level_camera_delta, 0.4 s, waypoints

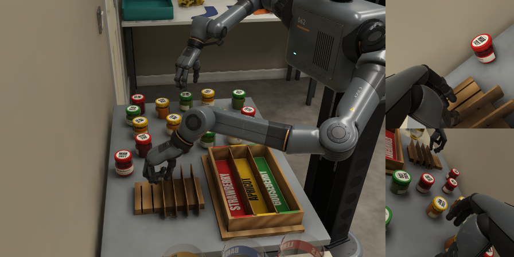R -12 638 1347, 0 100 0, -60 0 -80, 63, tips 16 7 123, 27 86 124, 6 87 124, -13 40 67. L -90 708 864, 0 100 1, 99 0 13, 14, tips 17 -32 124, 25 -62 124, 6 -62 124, -13 -40 66. Camera 793, 0 53 85, 100 0 0

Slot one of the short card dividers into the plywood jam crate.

R500500500500500500501t500500500i500500500m500500500r500500500 L503532500500500501496t500497500i500503500m500502500r500500500
